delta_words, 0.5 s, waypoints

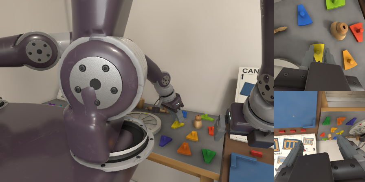R 241 225 345, 18 76 62, -96 1 27, 94. L 179 343 693, 41 88 23, 50 0 -87, 31. Base. Camera 383, -1 29 96, 100 2 0

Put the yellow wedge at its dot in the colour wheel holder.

R right 0 L down 12 near 1 tipaway 0 B500500500
